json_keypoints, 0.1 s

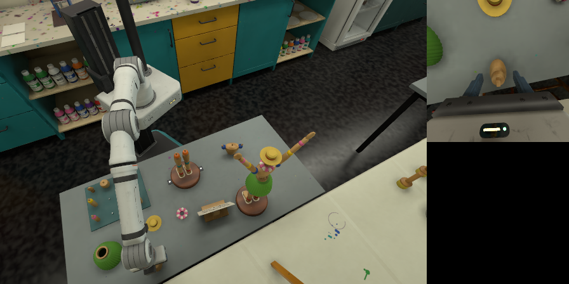R 624 -466 763, 0 1 -100, 57 82 1, 67. Base. Camera 843 -414 1662, -35 46 -82, 79 61 1
{"arm": {"points": [623.9, -467.7, 882.8, 599.2, -501.7, 762.2, 649.1, -430.3, 763.4]}, "base": [0.0, 0.0, 0.000]}

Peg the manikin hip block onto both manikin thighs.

{"arm": {"points": [623.9, -466.9, 864.5, 599.3, -501.0, 744.0, 649.2, -429.6, 745.1]}, "base": [-0.2, 0.0, 0.000]}
